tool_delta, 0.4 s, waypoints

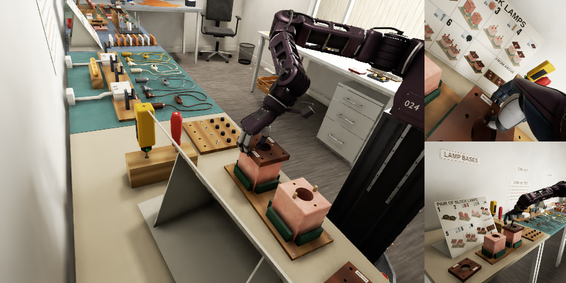R 150 396 542, 5 100 0, -90 4 -43, 23, tips 13 20 104, 20 56 105, 5 56 105, -9 36 47, -18 35 43. Base. Camera 519, 6 57 82, 99 -10 0

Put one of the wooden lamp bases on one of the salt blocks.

R500500501500500500505t500497500i500503500m500503500r500500500l501499501 B500500500
